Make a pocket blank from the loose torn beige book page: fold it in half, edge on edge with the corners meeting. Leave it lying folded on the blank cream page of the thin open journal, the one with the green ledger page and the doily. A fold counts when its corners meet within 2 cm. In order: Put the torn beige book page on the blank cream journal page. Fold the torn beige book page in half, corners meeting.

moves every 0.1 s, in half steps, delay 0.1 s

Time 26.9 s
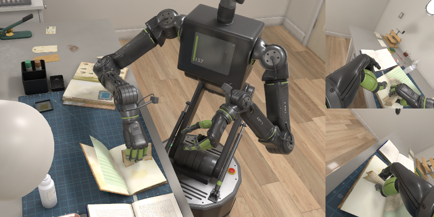C541 R496747466493600498544501410004t515537624i521556625m504556625r487552622l473553609e460718555 L535709453409540494488489599027t515482625i515424626m506457574r490460566l479461560e629742489

R502474500501504496500 L478524556483482520500
R502470498501508492500 L476524547486486516500e485538581
R504468497504514488500 L473522537490490511500e484524558
R504466497504518486500r500499500l500499500 L471520522495496505500
R504464497506520485500 L470518514
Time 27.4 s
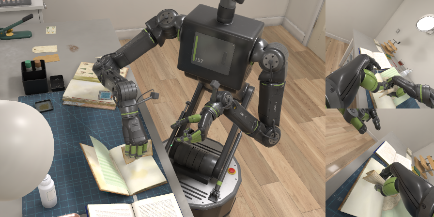C541 R496741465499600499538500408005t515536625i521556625m504556625r487552622l473553609e460716553 L528715466406524477476500597027t515483625i515424626m506457574r490460566l479461560e625754511

R507464495506520483500 L468518512e479504509
R504470497504516486500 L468516512e483498492
L468514512e485494478
L477512509e489494480
L489506505e495496489
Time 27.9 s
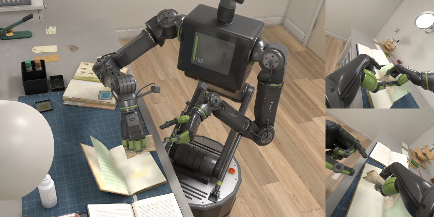C541 R498734464511599502524500403005t515536625i521556625m504556625r487551622l473552609e460715551 L519720469405523476476500597027t515483625i515424626m506457574r490460566l479461560e620754512

Le499498496
R504498501
hold
hold
hold
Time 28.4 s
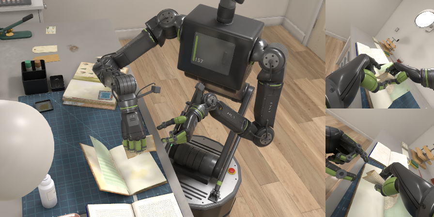C541 R498734464511599502525500403005t515536625i521556625m504556625r487551622l473552609e460715550 L518721470406523476476500597027t515483625i515424626m506457574r490460566l479461560e620754510

L504496501
hold
hold
hold
R502498500 L491498495
L481500489
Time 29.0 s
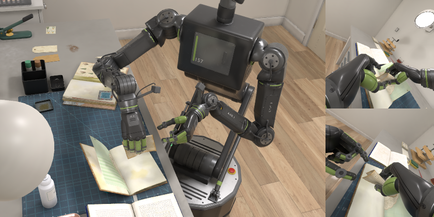C541 R498734464511599502525500403005t515536625i521556625m504556625r487551622l473552609e460715550 L518721470406523476476500597027t515483625i515424626m506457574r490460566l479461560e620754510

L477500489
L479500491
L481500493
L480500495
L480500495e481496493
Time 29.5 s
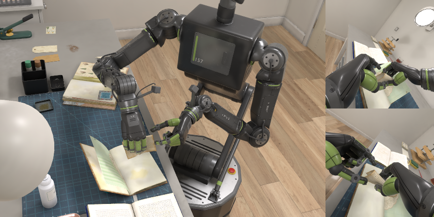C541 R498734464511599502525500403005t515536625i521556625m504556625r487551622l473552609e460715550 L511722467406523476476500597027t515483625i515424626m506457574r490460566l479461560e614753509

L480500495e483496492
Le490498497
L498498502
hold
hold
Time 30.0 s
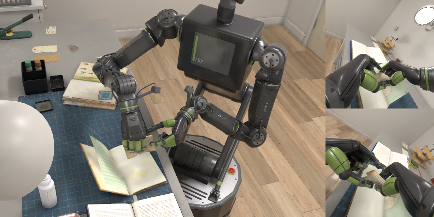C541 R498734464511599502525500403005t515536625i521556625m504556625r487551622l473552609e460715550 L508722466406523476476500597027t515483625i515424626m506457574r490460566l479461560e611753508

Lt500492500i500506500
hold
Lt500492500i500506500
Lt500494500i500506500
Lt500494500i500506500
Lt500495500i500507500
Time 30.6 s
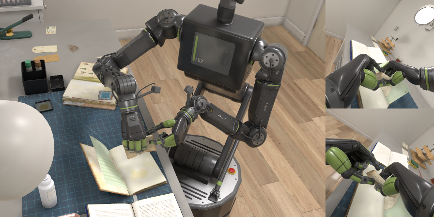C541 R498734464511599502525500403005t515536625i521556625m504556625r487551622l473552609e460715550 L508722466406523476476500597014t515473625i515431626m506457574r490460566l479461560e611753508

Lt500494500i500507500
Lt500494500i501507500
Lt500494500i501507500
Lt500494500i501507500
Lt500494499i501507499
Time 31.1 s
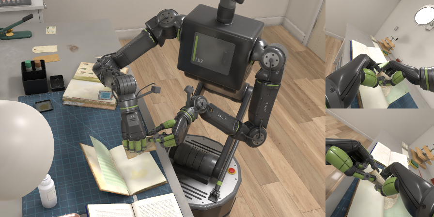C541 R498734464511599502525500403005t515536625i521556625m504556625r487551622l473552609e460715550 L508722466406523476476500597000t515464625i516442626m506457574r490460566l479461560e611753508

Lt500493499i501507498
Lt500493499i501506498
hold
Lt501494498
Lt501488495i502514495m500500497r500500497l500499498
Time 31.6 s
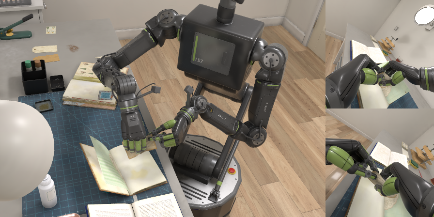C541 R498734464511599502525500403005t515536625i521556625m504556625r487551622l473552609e460715550 L508722466406523476476500597000t515459625i516445626m506457574r490460566l479461560e611753508

Lt502482492i503520492l501500497
Lt502481492m500500497r500500497l501500497
Li502520492m500500497r500500497l501500498
Li498519492m500500497l500500498
L500498500m500500497r500500497l500500498
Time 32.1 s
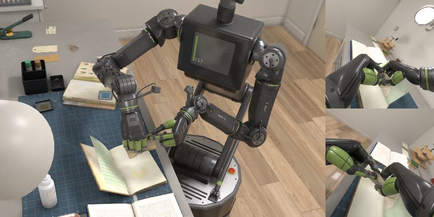C541 R498734464511599502525500403005t515536625i521556625m504556625r487551622l473552609e460715550 L508722466406523476476500597000t516460625i519447626m506457570r491460562l479461556e611753508

L498498500m500500497l500500498
Lm500500497r499500497l500499498
L500498500m500500497l500499498
L498498500m500500497r500499498l500499498
Lm500499498r500499498
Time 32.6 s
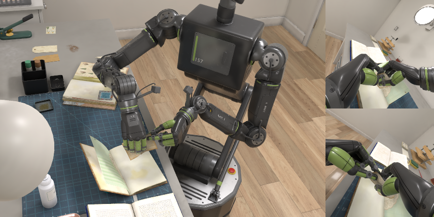C541 R498734464511599502525500403005t515536625i521556625m504556625r487551622l473552609e460715550 L507722466406523476476500597000t516461625i519447626m506457565r490460558l479460553e611753508

Ll500499499
Rt500499500i500503501m500503501r500506499l500508500 Lm500499499r500499499l500499499
hold
Rr500506500l500507500 Lr500498499
Rm500501500r500505501
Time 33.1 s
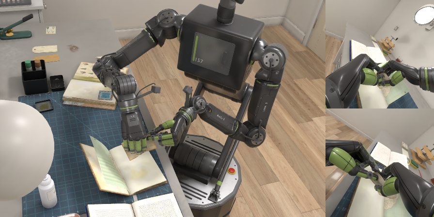C541 R498734464511599502525500403008t515535625i521558626m504559626r487556621l473559609e460715550 L507722466406523476476500597000t516461625i519447626m506455563r490458556l478458551e610753508

Rt500499500i500502500m500501500r500504500l500503500
R500498500t500487500i500513500m500513500r500513500l499512500
R498498500t500486500i500513500m500513500r500513500l499513500
R494496499r500510500l500510500
R488494498
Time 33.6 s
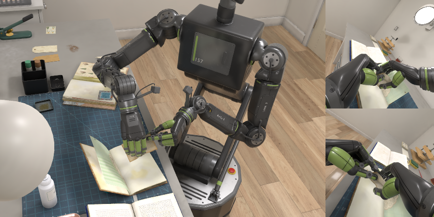C541 R497734464511599502525500403032t515523625i521570626m504571626r487570622l472573609e460715550 L507722466406523476476500597000t516461625i519447626m506455563r490457556l478458551e610753508

R486484498t500499500
R488474496
R488466496
R488466498
R486464502498500502500
